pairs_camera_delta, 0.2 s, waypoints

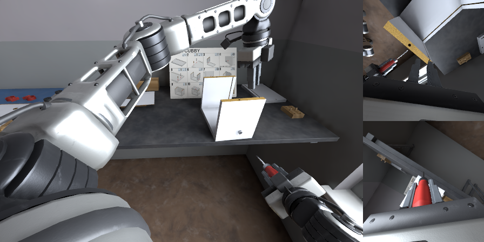R 271 154 438, 13 -17 98, -71 67 21, 27. L 238 -124 480, 25 77 59, 71 -56 43, 17. Base. Head 46 35. Camera 1214, 0 -82 -58

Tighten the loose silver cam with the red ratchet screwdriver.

R: position x=-5 y=-9 z=+12 rotation rx=+5.5 ry=+4.7 rz=-18.7 grip=-10 | L: position x=+0 y=+7 z=+42 rotation rx=-8.5 ry=-9.7 rz=-14.8 | base forward=+0 left=+0 turn_left=+0.0 | head pan=-0.9 tilt=+0.2
